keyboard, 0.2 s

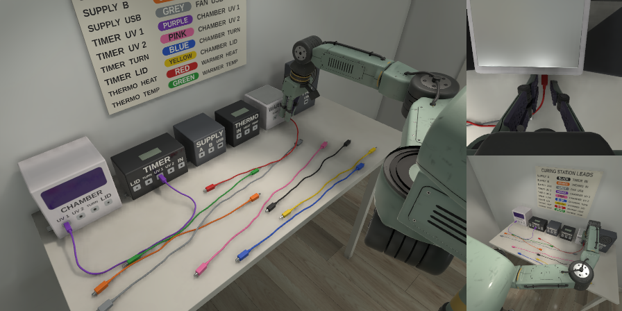R 176 589 952, -13 98 16, 76 0 65, 22. Base. Camera 647, -2 63 77, 100 3 0

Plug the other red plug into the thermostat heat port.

> a4 r17 s10 q2
